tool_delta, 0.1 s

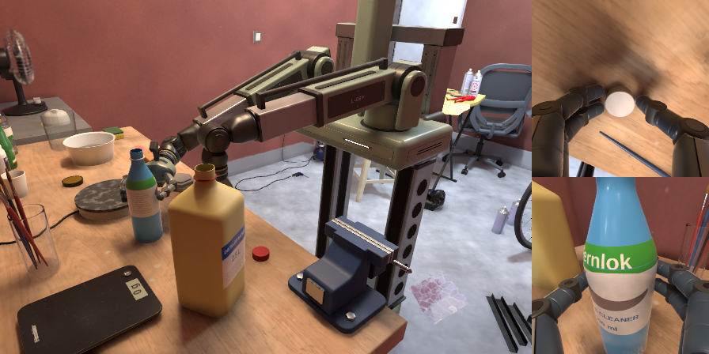R -288 409 750, -7 11 -99, -100 0 7, 71, tips 0 -43 145, 12 44 147, -12 44 147. L -115 512 763, 0 100 0, -95 0 32, 36, tips 0 27 145, 12 -26 146, -12 -27 146. Camera 529, 1 43 90, 100 -1 0

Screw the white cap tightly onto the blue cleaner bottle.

R500500500500500500479t500503500i500488500m500488500 L500500500500500500492t500496500i500505500m500505500
